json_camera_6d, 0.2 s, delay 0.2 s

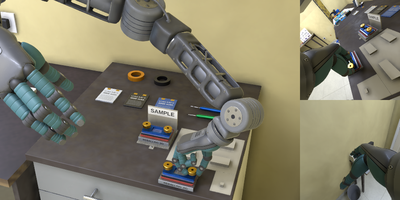R -110 2 573, 69 55 47, 25 43 -87, 96, tips 15 -12 123, 21 106 124, 4 106 125, -13 107 122. L 107 172 1048, 1 85 52, 94 17 -30, 16, tips 14 -32 124, 24 -62 125, 7 -63 126, -11 -43 55. Base. Camera 1547, -1 -85 -53
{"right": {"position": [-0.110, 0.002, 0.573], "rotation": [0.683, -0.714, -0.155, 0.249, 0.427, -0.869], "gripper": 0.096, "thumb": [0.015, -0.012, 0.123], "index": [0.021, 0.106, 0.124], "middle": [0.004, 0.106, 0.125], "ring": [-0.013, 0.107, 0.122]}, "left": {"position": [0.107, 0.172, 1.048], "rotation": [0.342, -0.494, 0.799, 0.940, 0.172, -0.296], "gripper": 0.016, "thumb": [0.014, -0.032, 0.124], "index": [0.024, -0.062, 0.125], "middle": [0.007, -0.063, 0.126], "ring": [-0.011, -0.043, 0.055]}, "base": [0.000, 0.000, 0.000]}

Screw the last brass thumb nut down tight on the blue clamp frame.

{"right": {"position": [-0.110, 0.002, 0.573], "rotation": [0.683, -0.714, -0.155, 0.250, 0.427, -0.869], "gripper": 0.096, "thumb": [0.015, -0.012, 0.123], "index": [0.021, 0.106, 0.124], "middle": [0.004, 0.106, 0.125], "ring": [-0.013, 0.107, 0.122]}, "left": {"position": [0.106, 0.173, 1.047], "rotation": [0.666, -0.402, 0.628, 0.746, 0.351, -0.567], "gripper": 0.001, "thumb": [0.013, -0.046, 0.120], "index": [0.023, -0.056, 0.123], "middle": [0.006, -0.055, 0.123], "ring": [-0.011, -0.043, 0.055]}, "base": [0.000, 0.000, 0.000]}
